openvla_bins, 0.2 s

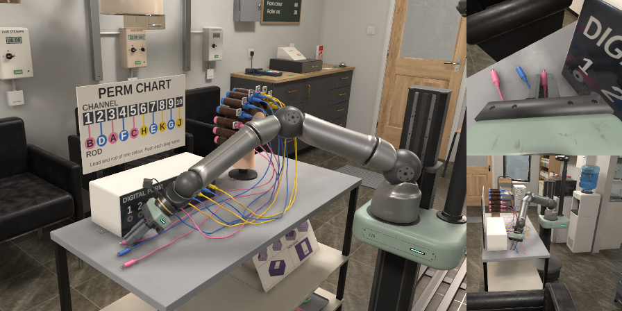R -289 233 1189, -73 68 -7, -37 -31 88, 12. Base. Camera 1429, 4 -95 -32

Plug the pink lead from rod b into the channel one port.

128 122 126 128 136 131 0 128 128 128
